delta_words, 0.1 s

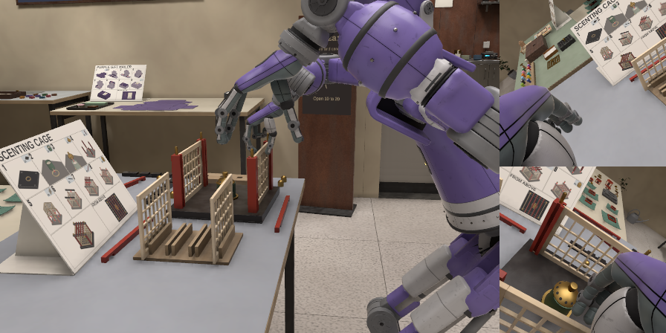R 24 310 1380, -1 100 -1, -95 0 31, 25, tips 15 27 124, 24 67 125, 6 67 126, -10 41 65. L 15 155 798, 0 100 0, 99 0 -17, 96, tips 15 12 123, 21 -106 124, 4 -106 125, -13 -107 122. Base. Camera 481, -1 25 97, 100 2 0

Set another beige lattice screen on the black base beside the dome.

R up 2 open 1t500500500i500500500m500500500r500500500
